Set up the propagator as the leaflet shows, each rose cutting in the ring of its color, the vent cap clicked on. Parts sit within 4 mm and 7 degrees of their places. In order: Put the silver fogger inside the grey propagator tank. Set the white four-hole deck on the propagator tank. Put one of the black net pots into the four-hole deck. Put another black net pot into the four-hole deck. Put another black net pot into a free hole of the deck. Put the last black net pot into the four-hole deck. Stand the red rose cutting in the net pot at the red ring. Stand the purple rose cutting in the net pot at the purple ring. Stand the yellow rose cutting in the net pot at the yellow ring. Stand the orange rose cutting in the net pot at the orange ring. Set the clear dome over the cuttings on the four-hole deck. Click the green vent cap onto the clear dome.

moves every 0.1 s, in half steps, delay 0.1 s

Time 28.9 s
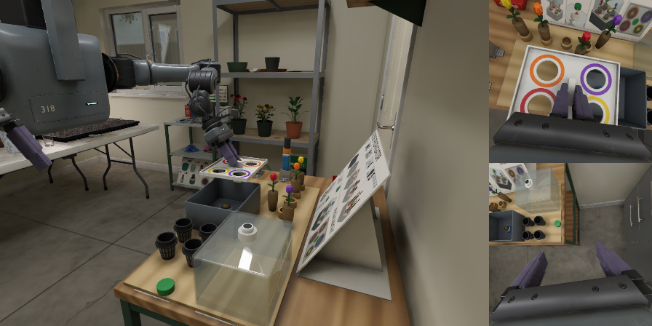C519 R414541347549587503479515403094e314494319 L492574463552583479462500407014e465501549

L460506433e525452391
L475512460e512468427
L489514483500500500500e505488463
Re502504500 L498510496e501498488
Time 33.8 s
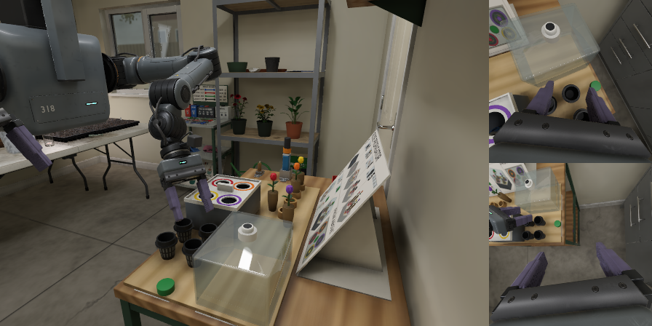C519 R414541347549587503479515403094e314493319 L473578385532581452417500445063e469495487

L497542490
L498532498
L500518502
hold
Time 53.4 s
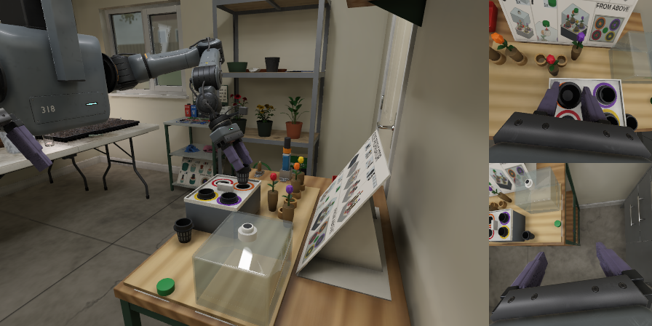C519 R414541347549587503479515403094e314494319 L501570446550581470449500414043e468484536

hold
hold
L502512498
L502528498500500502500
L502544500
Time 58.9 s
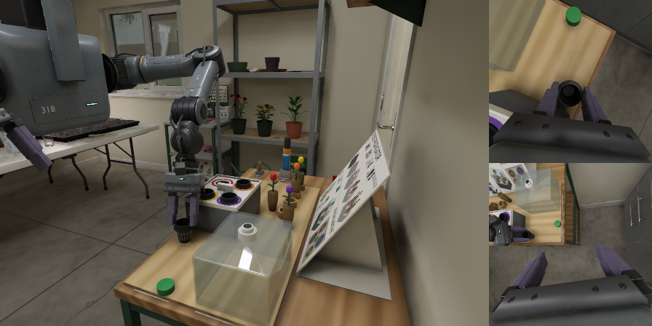C519 R414541347549587503479515403094e314494319 L460595406495592462401500512044e471494498

hold
L500500500502500500491
hold
L500500500500500500500
hold
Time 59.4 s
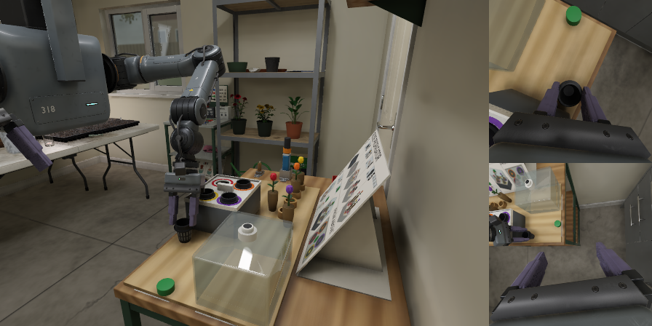C519 R414541347549587503479515403094e314494319 L460595406495593463401500512043e471494497

hold
hold
hold
L500488500
L500470500
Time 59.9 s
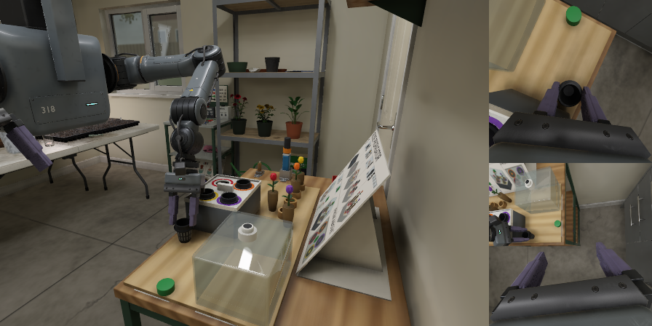C519 R414541347549587503479515403094e314494319 L460595406495593463401500512042e471494497

L500444502
L500424502
L505408508
L507404515e491438531
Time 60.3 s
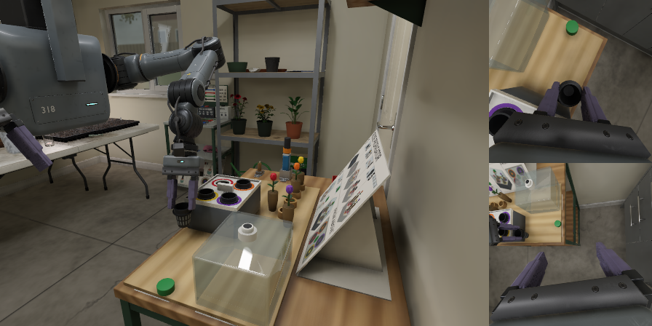C519 R414541347549587503479515403094e314494319 L460581407496593462401500512042e470487500

L510420521e491446535
L512442525
L512464527500490500500
L514476525500482500500
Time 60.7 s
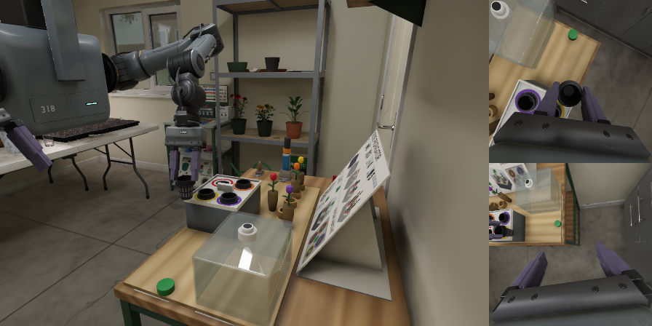C519 R414541347549587503479515403094e314494319 L463565412496593462401500511042e469476508

L514486527500478500500
L519492533500476500500
L524498544500474500500
L529500558500472500500
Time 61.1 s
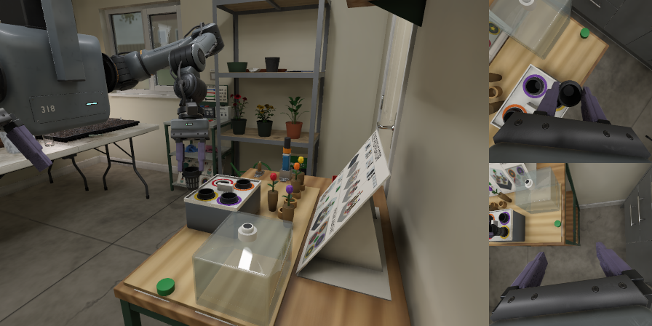C519 R414541347549587503479515403094e314494319 L466562419503592462400500493042e468474515

L536500569500468500500
L541500577500466500500e490498567
L541502581502464500500
L539502581502464502500
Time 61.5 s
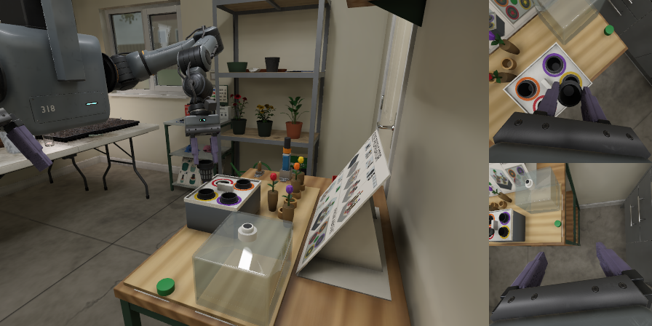C519 R415541347549587503479515403094e314494319 L475562435512592464405500469042e467475529

L536502573500466500500
L533508563500470500500
L522518544500480500500
L512528527500490500500
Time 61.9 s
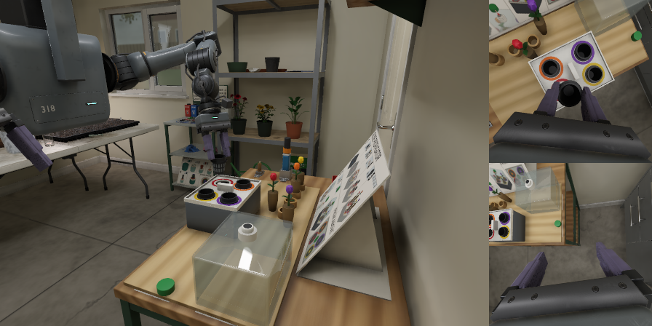C519 R414541347549587503479515403094e314493319 L482564450520593468415500447042e464477542

L507530511
L504528504502498500500e504506496
L500516500
hold
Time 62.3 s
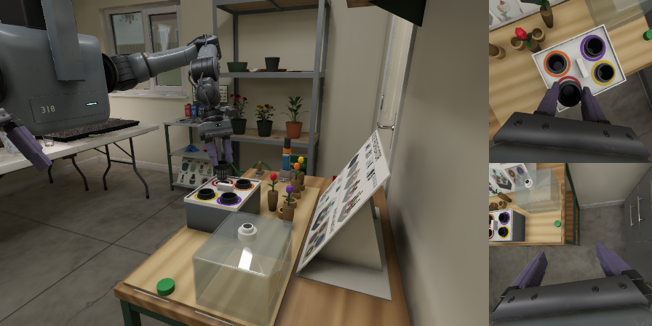C519 R414541347549587503479515403094e314494319 L483570452521593469417500444042e464480544

L500500500
hold
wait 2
L500514500498500500500
L500528500
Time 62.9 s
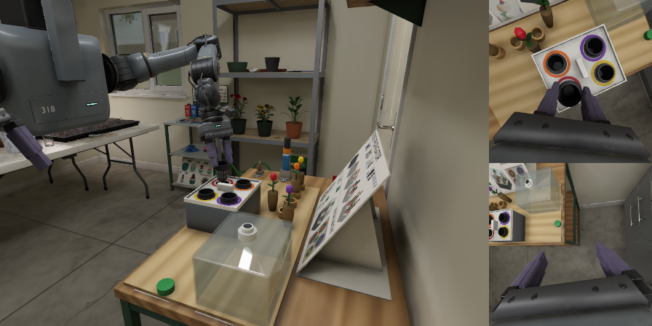C519 R414541347549587503479515403094e314494319 L483570452521593469417500444042e464480543

L500544500
L500552500
L500546500
L500530500500500498512
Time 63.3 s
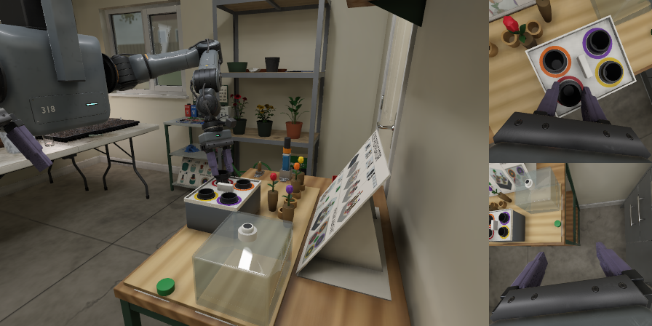C519 R414541347549587503479515403094e314494319 L483579452521593468417499444042e466485543

L500514500
L500504500
hold
hold
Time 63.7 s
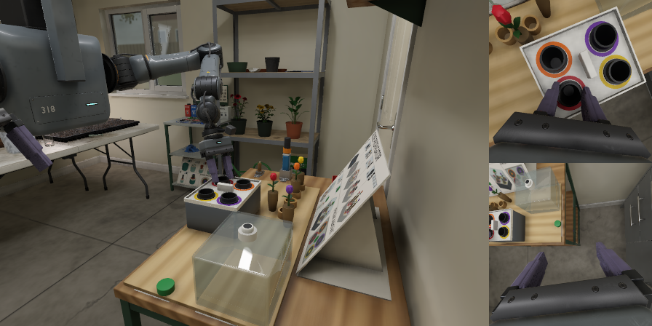C519 R414541347549587503479515403094e314494319 L483583452521592468417500444042e467487542

hold
hold
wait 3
L502490500
L504478500
